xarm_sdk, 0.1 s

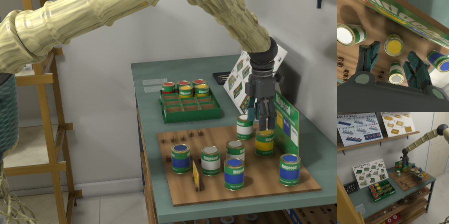R 796 -480 976, 0 0 -100, -39 -92 0, 71. Base. Camera -255 -1405 1574, 55 74 -37, 79 -61 -5
arm.set_servo_cartesian([795.5, -480.1, 976.2, 179.8, 0.1, -22.8])
arm.set_gripper_position(540)
base.move(0.0, 0.0, 0.0)

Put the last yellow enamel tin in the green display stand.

arm.set_servo_cartesian([795.3, -479.9, 964.5, 179.8, 0.1, -22.8])
base.move(0.1, 0.0, 0.0)
